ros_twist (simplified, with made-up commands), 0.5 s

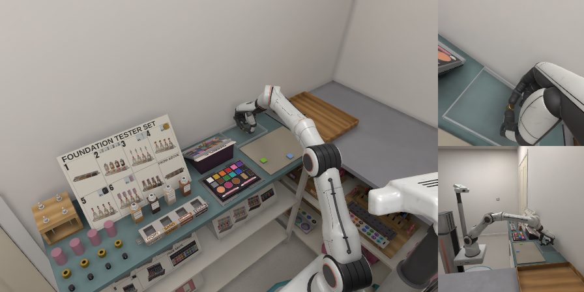R 817 -230 16, 0 0 -100, 100 1 0, 5, tips 25 46 154, 26 81 157, 9 62 105, -14 57 94, -30 55 85. Base. Camera -41 582 930, 60 -46 -66, -60 -80 0

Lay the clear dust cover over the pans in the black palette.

twist: {linear: {x: -0.022, y: 0.000, z: 0.041}, angular: {x: 0.00, y: 0.00, z: 0.00}}
gripper: {position: 0.000}
thumb: {thumb_x: 0.002, thumb_y: 0.028, thumb_z: -0.009}
index: {index_x: 0.005, index_y: -0.025, index_z: -0.009}
middle: {middle_x: 0.000, middle_y: -0.002, middle_z: -0.019}
ring: {ring_x: 0.000, ring_y: -0.001, ring_z: -0.014}
little: {little_x: 0.003, little_y: 0.002, little_z: -0.015}
cmd_vel: {linear: {x: 0.000, y: 0.000}, angular: {z: 0.000}}
